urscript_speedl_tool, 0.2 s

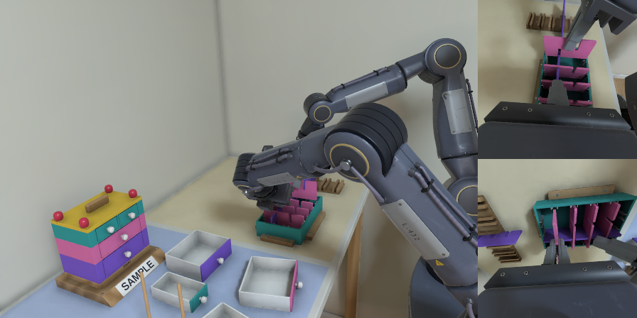R 140 434 960, -23 97 11, -45 -1 -89, 4. L 80 454 885, 33 68 66, 89 0 -45, 0. Base. Camera 530, -2 34 94, 100 6 0

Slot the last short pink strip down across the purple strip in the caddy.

speedl(in_tool([0.009, -0.002, 0.018, 0.03, -0.03, -0.01]), a=5) # right
rq_move(255) # right
speedl(in_tool([0.000, 0.000, 0.000, 0.00, 0.00, 0.00]), a=5) # left
rq_move(255) # left
set_base([0.000, 0.000, 0.00])
